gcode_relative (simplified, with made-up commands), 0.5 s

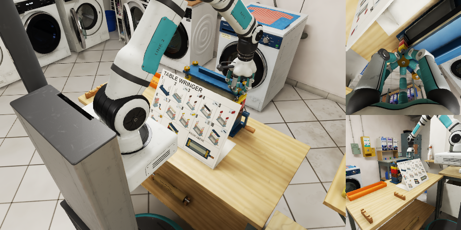R 606 -70 258, 0 0 -100, 100 -1 0, 22, tips 0 -18 146, 18 -7 146, 12 15 147, -12 15 146, -18 -6 146. Base. Camera -221 -429 879, 56 49 -67, 66 -75 -1

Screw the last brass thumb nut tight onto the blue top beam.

G91 G1 X-0.3 Y0.4 Z-0.1 A0.0 B0.2 C-56.8 S6.9
